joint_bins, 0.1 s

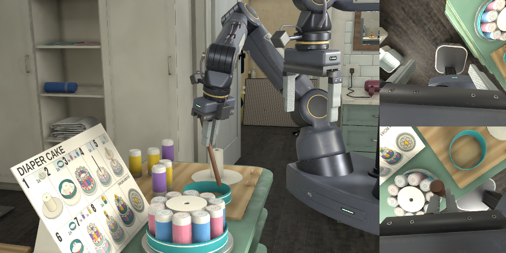R joints 22 28 53 103 -52 82 125, 432 -194 237, 5 -22 -98, -98 -22 0, 11. L joints -23 13 -1 85 -18 90 24, 416 162 375, 0 0 -100, 0 -100 0, 110. Torso joints 576. Base. Camera 1102 884 576, -48 -85 -23, -87 50 -2

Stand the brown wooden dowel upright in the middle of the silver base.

116 138 127 119 114 141 128 1 128 128 128 128 128 128 128 255 128 128 128 128
